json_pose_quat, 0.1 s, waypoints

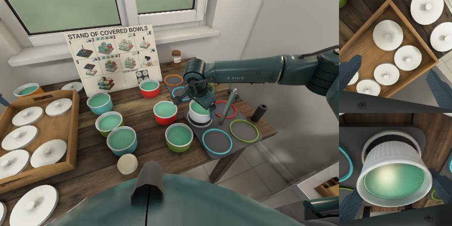R 501 -191 76, 19 -32 -93, 87 49 0, 104. L 371 429 247, 0 0 -100, -78 63 0, 110. Base. Camera 108 -9 491, 67 -7 -74, -11 -99 0
{"right": {"position": [0.501, -0.191, 0.076], "rotation": [0.165, 0.494, 0.849, -0.094], "gripper": 0.104}, "left": {"position": [0.371, 0.429, 0.247], "rotation": [0.001, -0.429, 0.903, 0.001], "gripper": 0.110}, "base": [0.000, 0.000, 0.000]}

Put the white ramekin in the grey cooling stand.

{"right": {"position": [0.500, -0.191, 0.058], "rotation": [0.165, 0.495, 0.848, -0.095], "gripper": 0.094}, "left": {"rotation": [-0.003, -0.429, 0.903, 0.003]}}
